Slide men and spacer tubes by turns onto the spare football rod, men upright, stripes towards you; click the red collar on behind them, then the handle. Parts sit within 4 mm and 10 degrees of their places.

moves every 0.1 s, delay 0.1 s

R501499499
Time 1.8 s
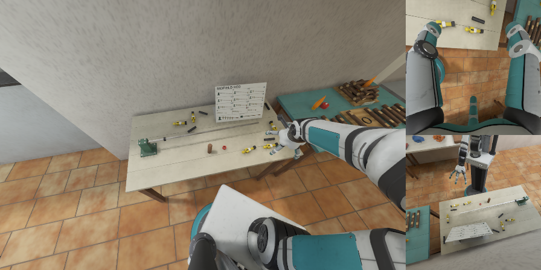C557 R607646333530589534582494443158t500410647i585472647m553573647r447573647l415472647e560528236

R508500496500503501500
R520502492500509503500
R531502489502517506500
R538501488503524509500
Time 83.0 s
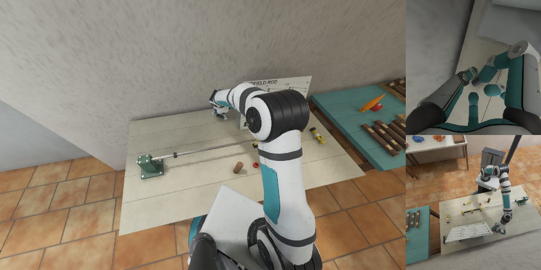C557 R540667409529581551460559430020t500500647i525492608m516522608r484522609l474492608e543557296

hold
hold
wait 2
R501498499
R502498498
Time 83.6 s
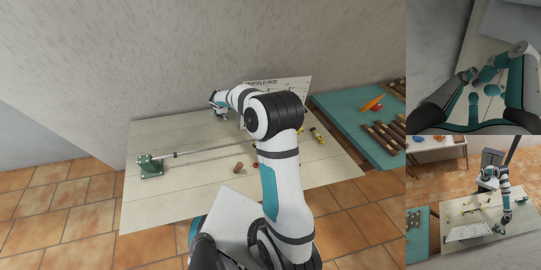C557 R540669410528581552461559429020t500500647i525492608m516522608r484522609l474492608e543558297

hold
hold
hold
R500507499
R500515499
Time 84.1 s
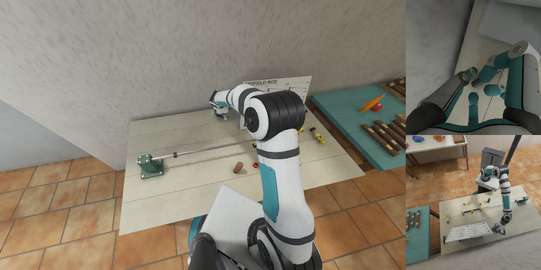C557 R540669409528581552461559429020t500500647i525492608m516522608r484522609l474492608e543558296

R500521498
R500521498
R500519498
R500514499
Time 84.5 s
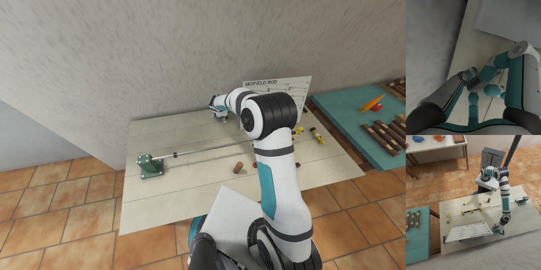C557 R540677409528581551461559429020t500500647i525492608m516522608r484522609l474492608e542562300

R500507499
hold
R501499498
R501499498
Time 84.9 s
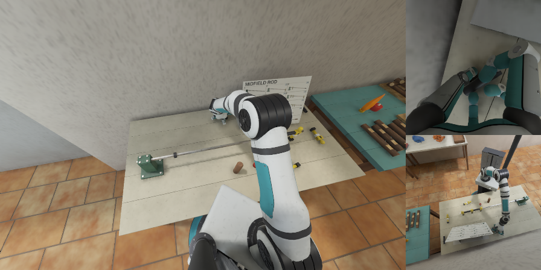C557 R540681409528581552461559429020t500500647i525492608m516522608r484522609l474492608e541564301

R500499498
R499499495
R497499491
R496498489
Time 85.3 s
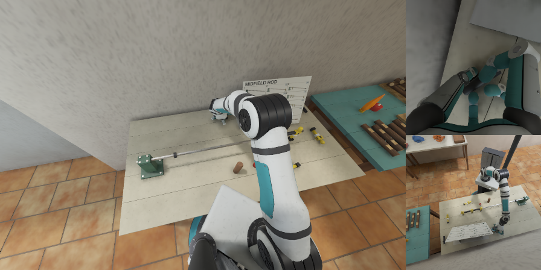C557 R540681409528581552461559429020t500500647i525492608m516522608r484522609l474492608e541564301

R496498489
R497499488
R497499488
R496499488
